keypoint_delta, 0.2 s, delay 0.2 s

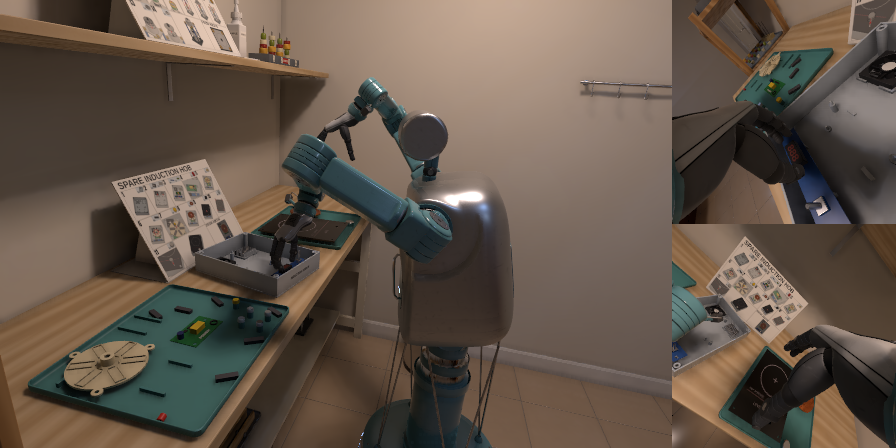R 7 200 1270, 0 100 0, -96 0 27, 96, tips 15 -12 123, 21 106 124, 4 106 125. L -113 461 1015, -2 100 1, 47 0 88, 47, tips 15 -16 124, 24 -78 126, 6 -78 125. Base. Camera 529, 2 32 95, 100 -6 0

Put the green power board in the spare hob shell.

L483488475504500486501500513t500495500i500506500m500505500 B500500500
